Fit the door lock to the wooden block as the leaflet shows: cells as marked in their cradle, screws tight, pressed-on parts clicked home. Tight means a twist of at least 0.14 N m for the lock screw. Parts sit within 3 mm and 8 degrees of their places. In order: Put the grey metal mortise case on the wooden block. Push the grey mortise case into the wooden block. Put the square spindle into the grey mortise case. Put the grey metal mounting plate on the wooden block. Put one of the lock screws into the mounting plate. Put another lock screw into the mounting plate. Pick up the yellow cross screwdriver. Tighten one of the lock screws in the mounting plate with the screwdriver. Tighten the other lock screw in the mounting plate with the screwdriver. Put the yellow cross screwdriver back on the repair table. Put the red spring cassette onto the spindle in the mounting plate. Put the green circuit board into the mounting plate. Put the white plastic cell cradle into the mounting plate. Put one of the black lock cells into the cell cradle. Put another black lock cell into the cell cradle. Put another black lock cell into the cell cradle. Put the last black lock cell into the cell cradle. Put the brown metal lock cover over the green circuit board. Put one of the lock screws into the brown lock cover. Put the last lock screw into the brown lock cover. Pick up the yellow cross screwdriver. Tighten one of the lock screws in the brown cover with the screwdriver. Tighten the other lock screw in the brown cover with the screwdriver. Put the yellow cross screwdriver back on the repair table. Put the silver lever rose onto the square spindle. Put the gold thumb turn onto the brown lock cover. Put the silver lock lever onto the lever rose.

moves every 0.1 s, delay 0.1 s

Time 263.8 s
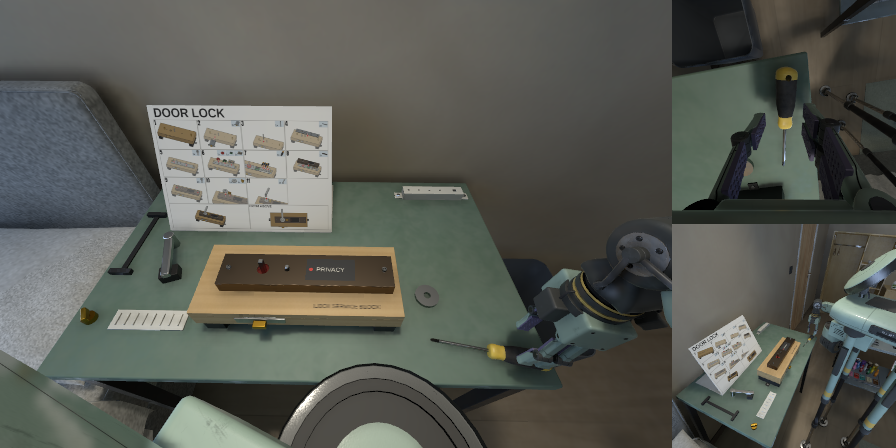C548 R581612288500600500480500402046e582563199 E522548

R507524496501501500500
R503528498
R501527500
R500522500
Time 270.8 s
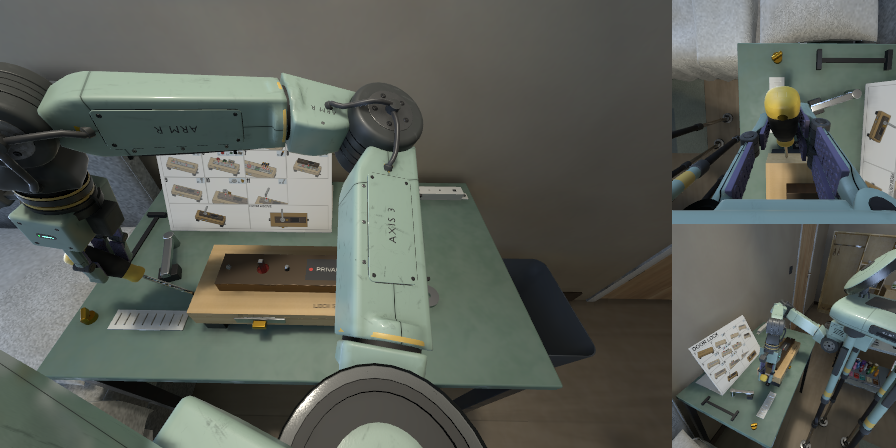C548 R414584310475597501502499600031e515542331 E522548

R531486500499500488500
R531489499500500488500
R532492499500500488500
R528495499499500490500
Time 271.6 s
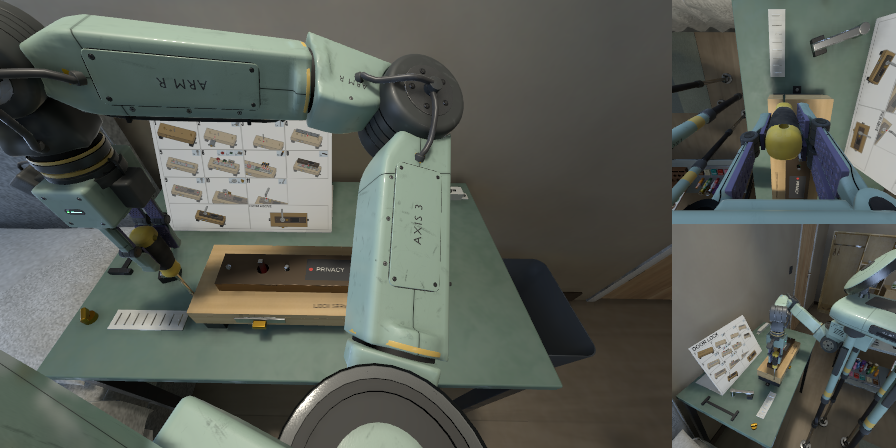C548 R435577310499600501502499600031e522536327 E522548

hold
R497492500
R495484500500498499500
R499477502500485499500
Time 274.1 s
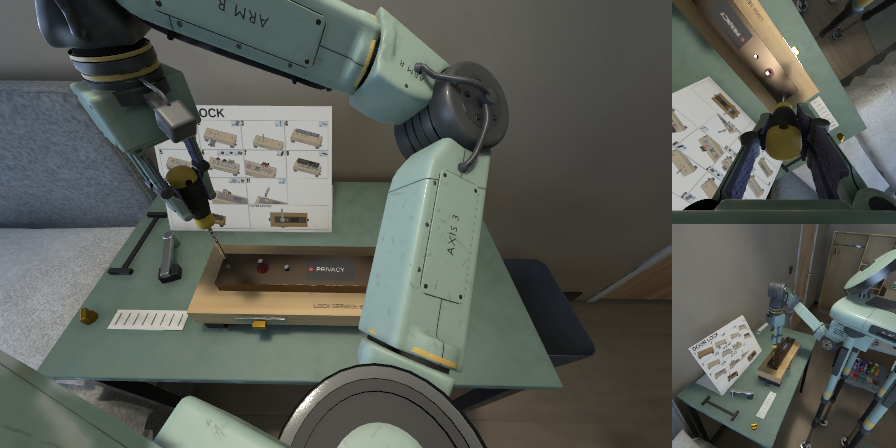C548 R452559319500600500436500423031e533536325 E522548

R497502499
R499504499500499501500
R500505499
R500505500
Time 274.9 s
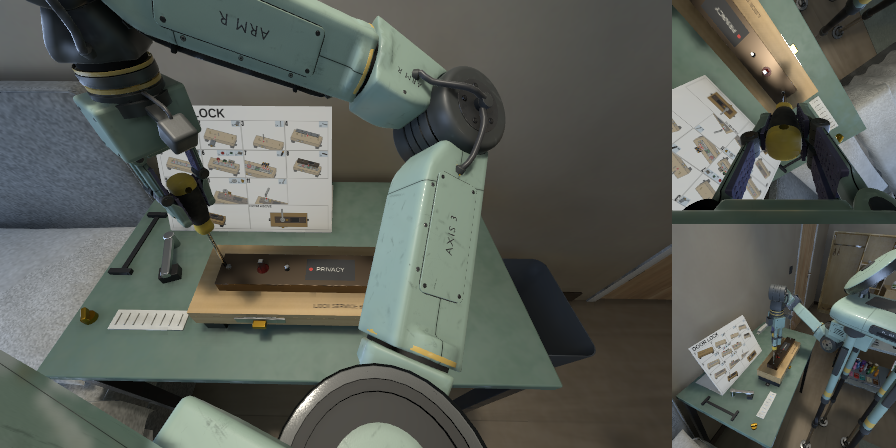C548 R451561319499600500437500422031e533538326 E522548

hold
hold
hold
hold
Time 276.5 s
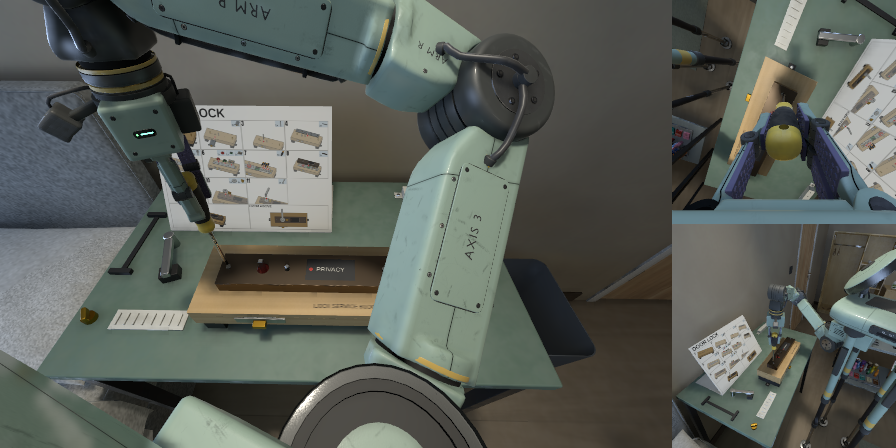C548 R451561320500600500493500600031e537529319 E522548

R501503501500557500500e500502501
R501503501500557500500e501500500
R501503500500557500500e501499499
R501503500500558499500e501499499
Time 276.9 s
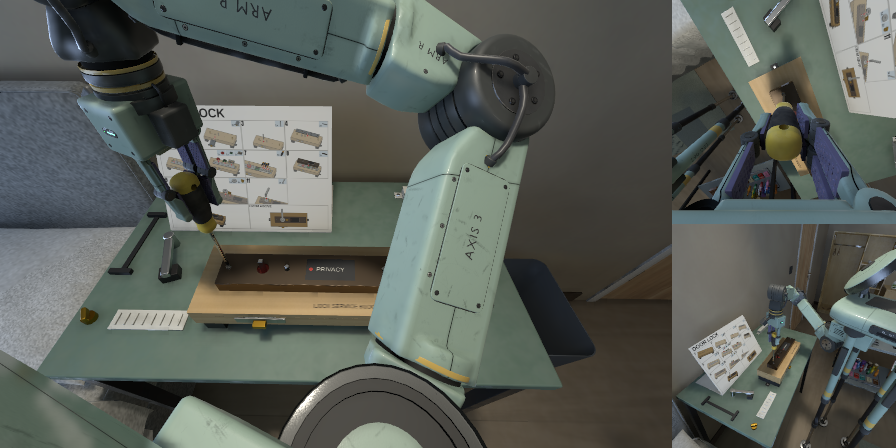C548 R452562319499600500562501578031e538529319 E522548

R501502500501557499500e500499499
R501501500501558499500e500499499
R501501500501558499500e499500500
R501501500500557499500e498501501
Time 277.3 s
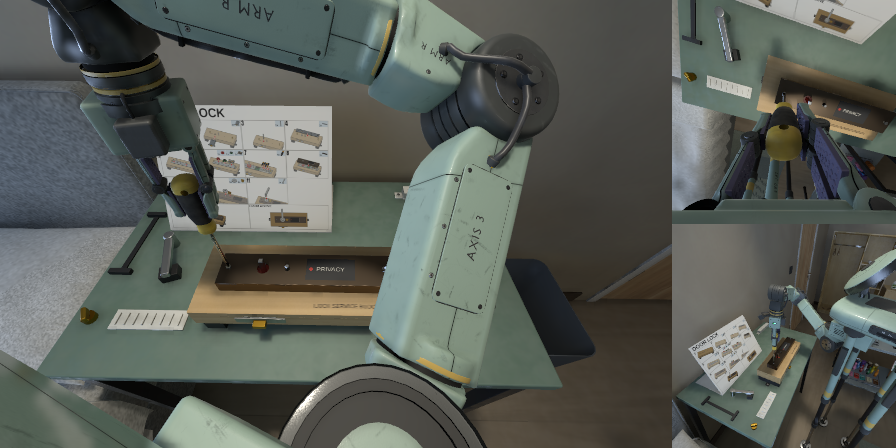C548 R452562319499600500600501504031e538529319 E522548

R500500499500557499500e497500502
R500500499500552499500e499493496
R500500499500534499500
R500500500500513499500
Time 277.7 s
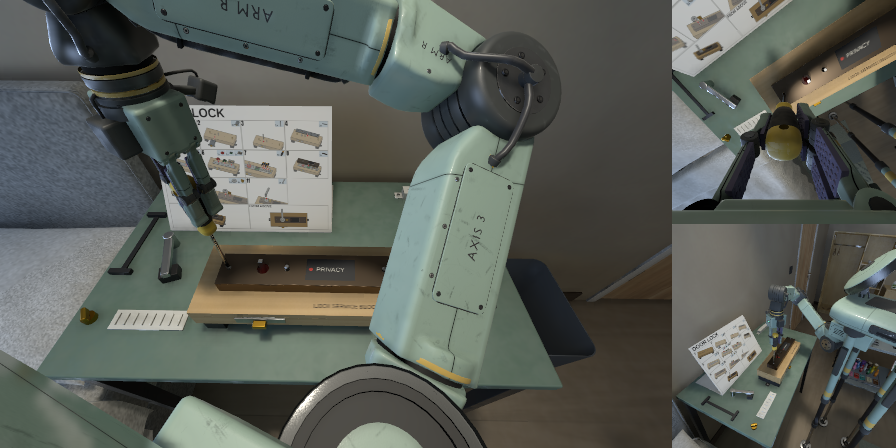C548 R452562319499600500578501438031e538528318 E522548

hold
hold
R501498499
R501496499500496500500
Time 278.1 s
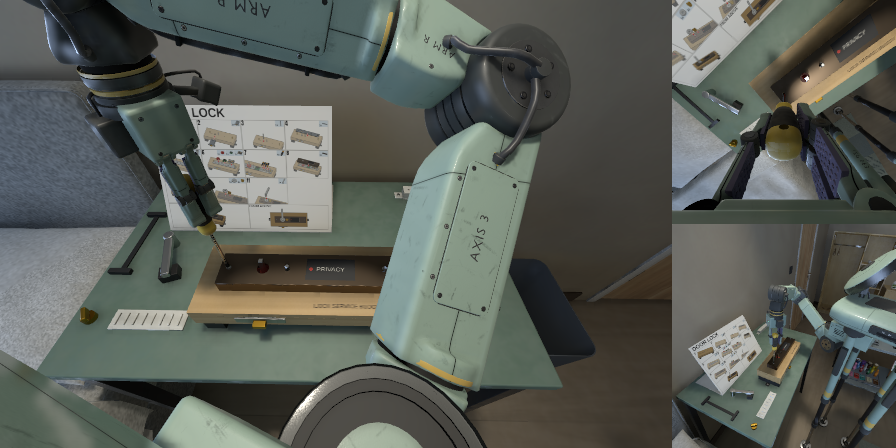C548 R452562319500600501577501437031e538527317 E522548

R501495500500476499500e493513512
R500497501500455499500e488525521
R499501502500446500500
R500501501500443500500e491519514
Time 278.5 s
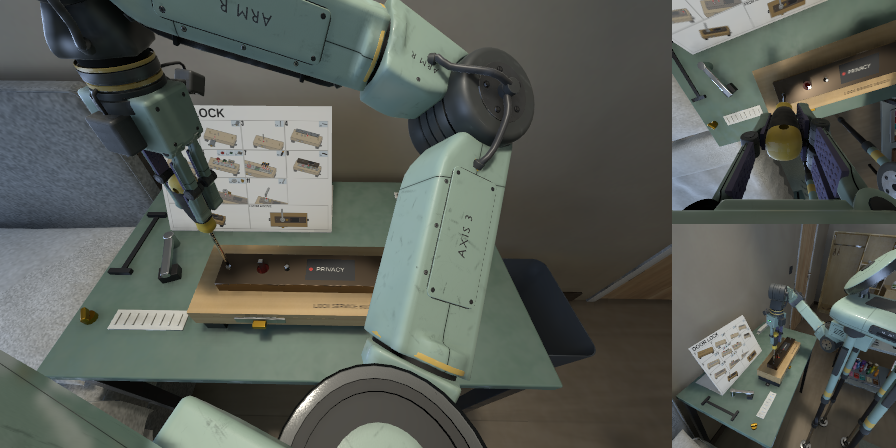C548 R452561319500600500599500487031e535536324 E522548

R500500500500442499500e496505504
R500499500500443499500e500498499
R499500501500444500500e501498499
R499500501500445501500e499503502
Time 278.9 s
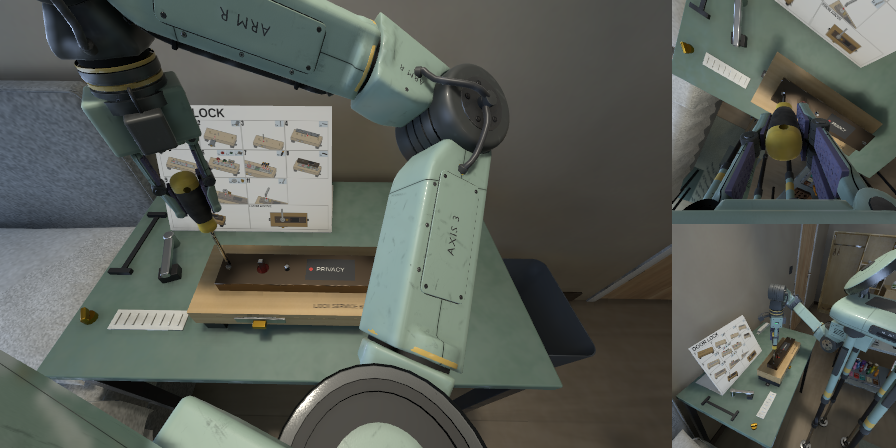C548 R452561319500600500567500574031e534537325 E522548

R499500501500444500500e499503502
R499500501500443500500e500499499
R499499500500443500500e501497498
R500499500500443500500e499501501
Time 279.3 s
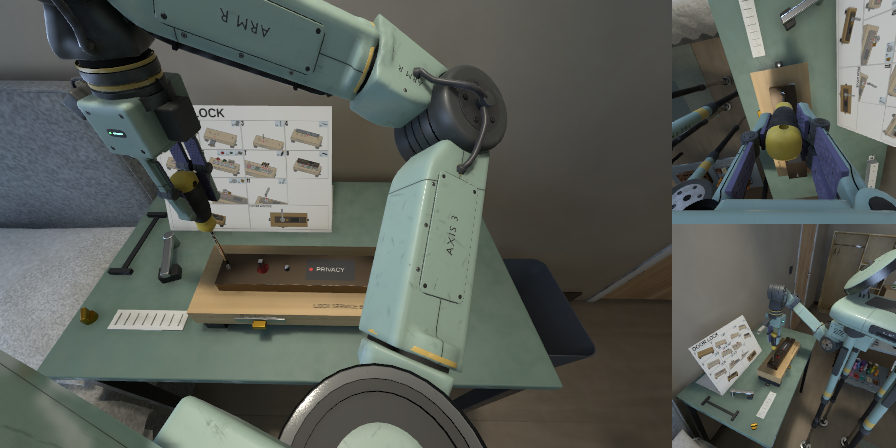C548 R451561320500600500499500600031e533537325 E522548

R499500500500442500500e498502502
R499500499500443500500e499500500
R499500499500444500500e501498499
R500499499500443500500e500500500
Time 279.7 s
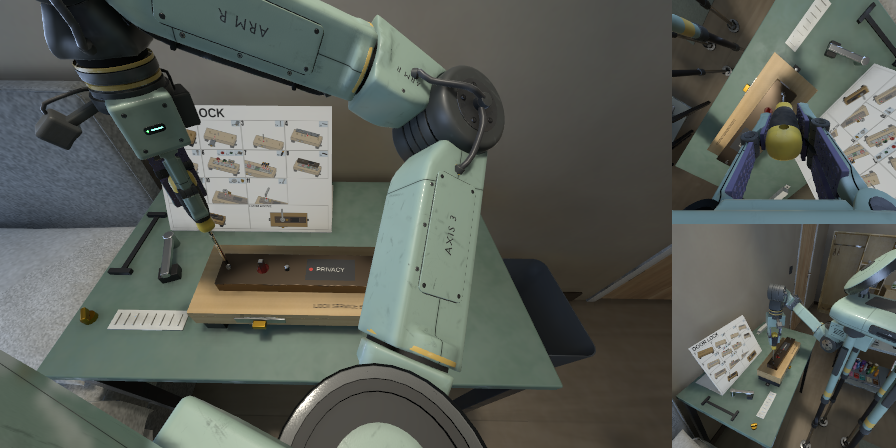C548 R451561319500600500418500557031e533538326 E522548

R500500499500443500500e500500500
R500500499500442500500e500500500
R500500499500442500500e499501501
R500500499500443500500e499501501
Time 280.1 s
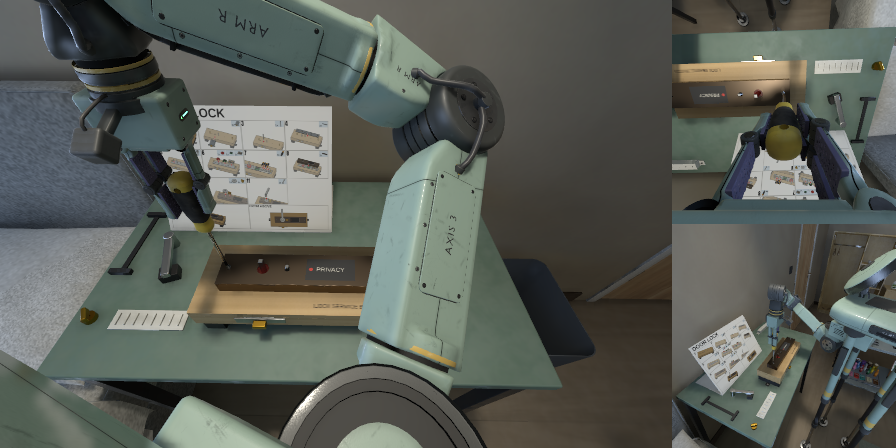C548 R451561319500600500401500485031e533538326 E522548

R500500499500443500500e501499499
R500500499500448500500e501499499
R500503500500468500500e501501500
R500505500500492500500
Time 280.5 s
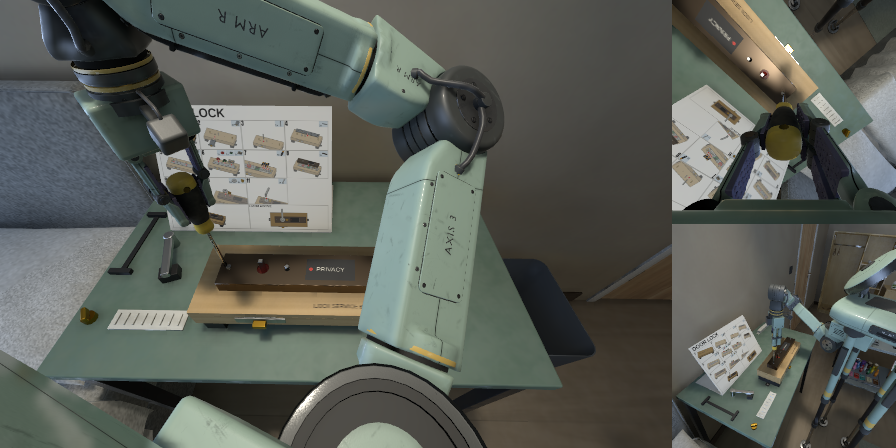C548 R451561319500600500435500424031e533538326 E522548

R500505501500522500500
R500505501500545500500
R500505501500556500500e511478483
R500505501500558500500e506487490
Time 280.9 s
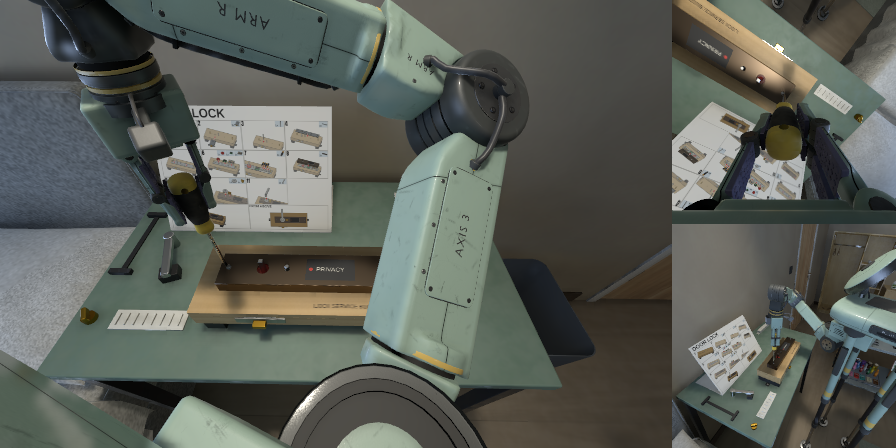C548 R451561319499600500405499468031e536531321 E522548

R500505502500558500500e502497497
R500505502500557500500e500501500
R500505502500558500500e501501500
R500505501500558500500e501501500
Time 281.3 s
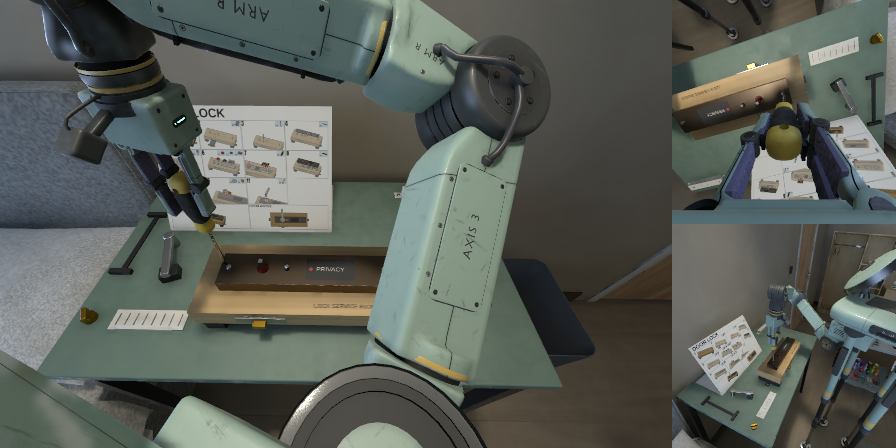C548 R451561319499600500413499549031e537530320 E522548

R500505501500559500500e501501500
R501505501500559500500e501501500
R501505501500559500500e502502501
R501505501500559500500e502502501
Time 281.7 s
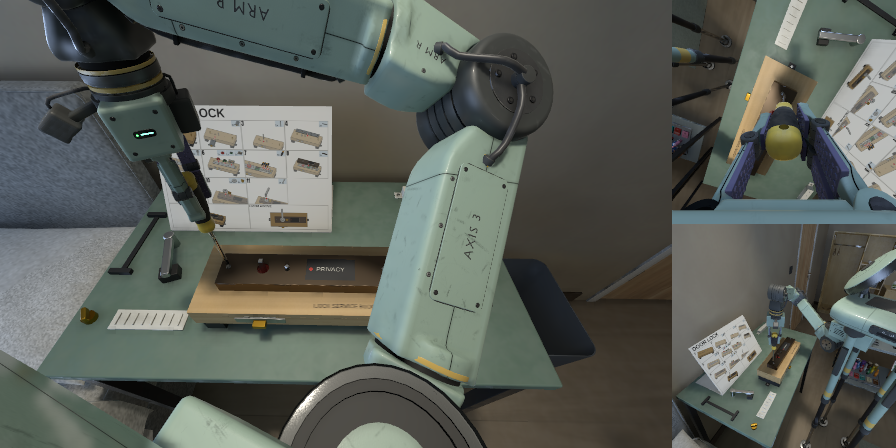C548 R451562320500600501492499600031e537530320 E522548

R501505501500558500500e502501500
R501505500500559500500e502501500
R501505500500558500500e501502500
R501505500499557500500e501502500
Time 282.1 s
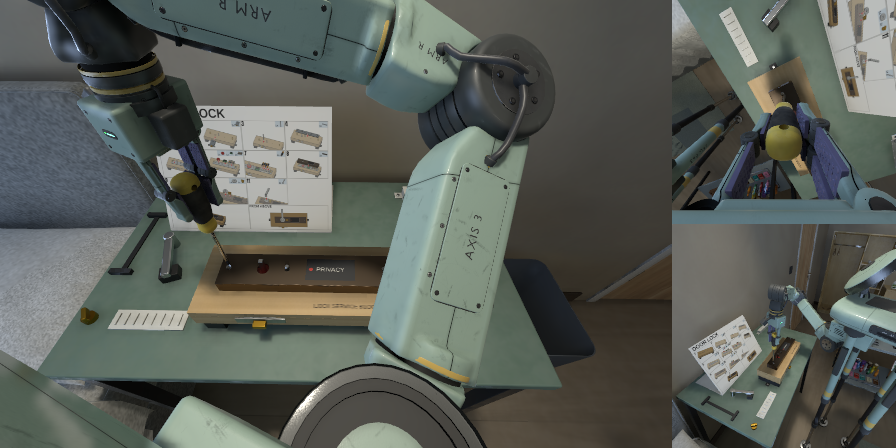C548 R452561320500600501562499578031e537529319 E522548

R500505500499558500500e501501500
R500505499500559500500e501501501
R500505499500558500500e501503502
R500505499499559500500e501502501
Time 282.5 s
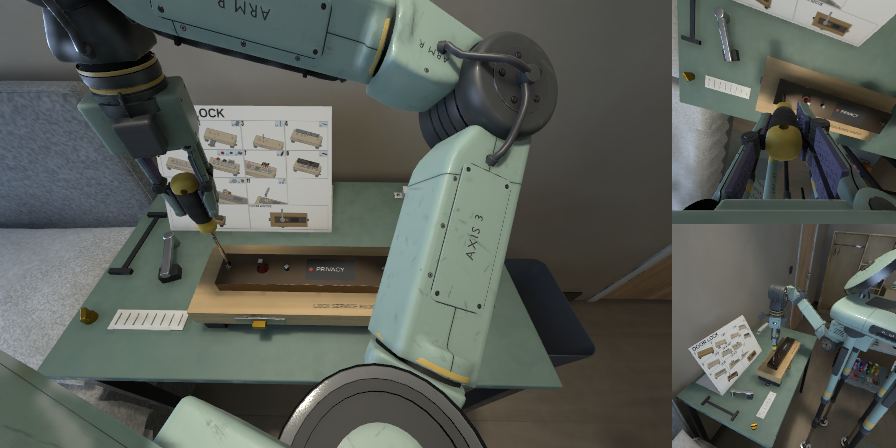C548 R452562319500600501600500494031e537529319 E522548

R500505499499558500500e502499498
R499505499499554500500e501503502
R499505500499534500500e500507505
Re500506504
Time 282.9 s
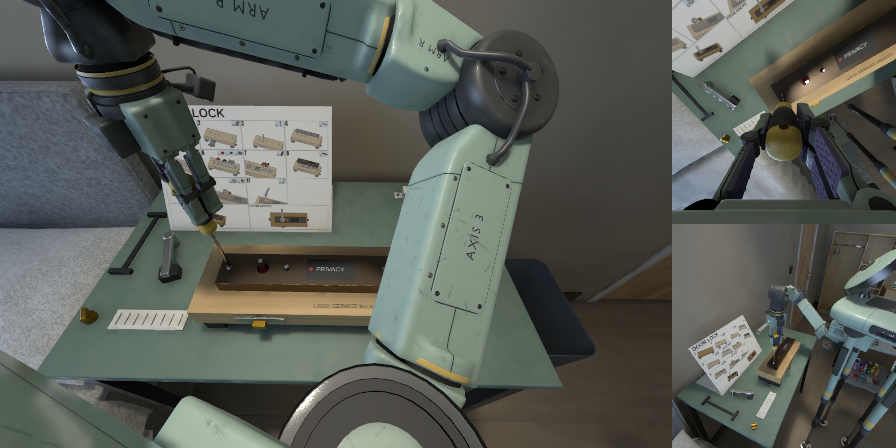C548 R452562319501600501579500438031e537529319 E522548

R500505500
R500505500500501501500
hold
hold
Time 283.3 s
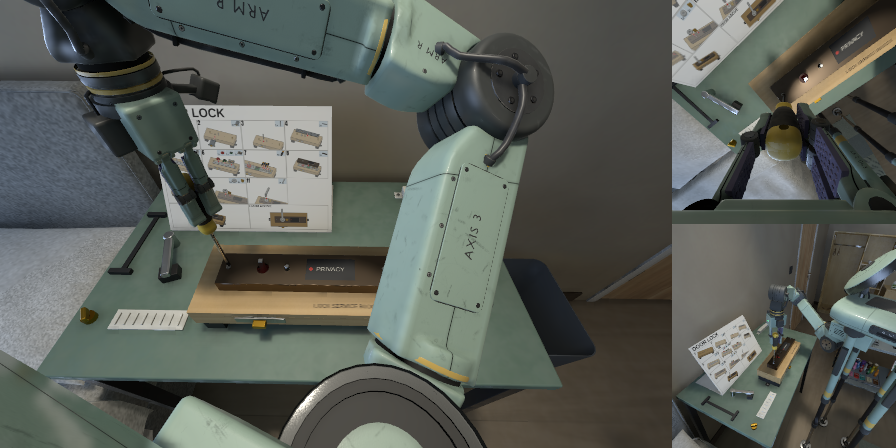C548 R452561319500600501578500437031e537529319 E522548

R500500500
R500496500500497500500
R500496501500477500500
R500498501500455500500e489525520
R500500501500446500500e490521516
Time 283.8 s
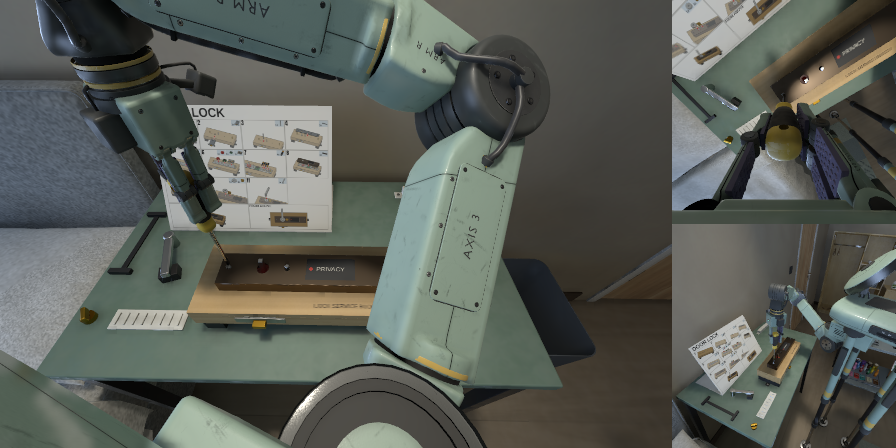C548 R452560319500600501594500467031e535535323 E522548

R500500501500444499500e496507505
R500499500500443499500e497504503
R499499500500443500500e498504503
R499501501500444500500e500500500
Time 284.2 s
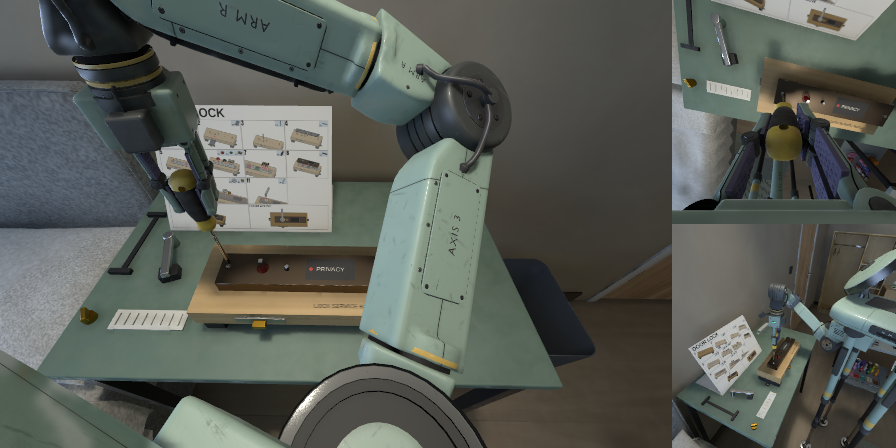C548 R452560319500600500592499540031e533538326 E522548

R499500501500444500500e502497498
R499499501500443500500e502497498
R499500501500443500500e499502501
R499501500500443500500e499503502
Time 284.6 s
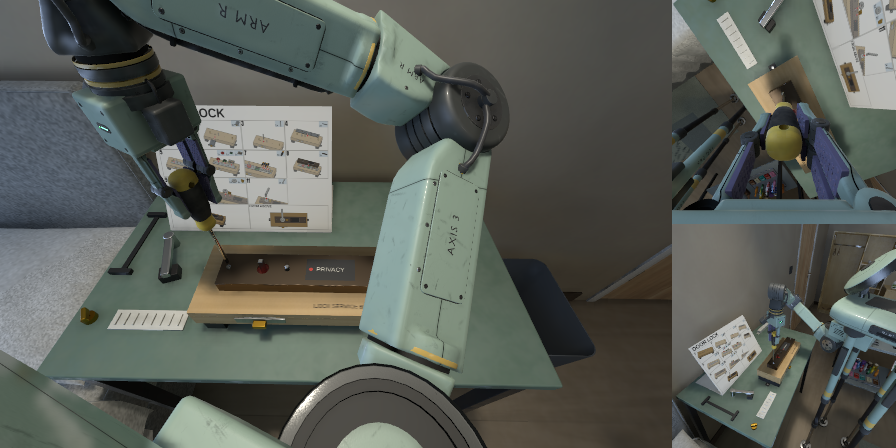C548 R451560320500600501521499598031e533537325 E522548

R499500500500442500500e499501501
R499499499500443500500e500498499
R500500499500443500500e500500500
R500500500500443500500e500500500
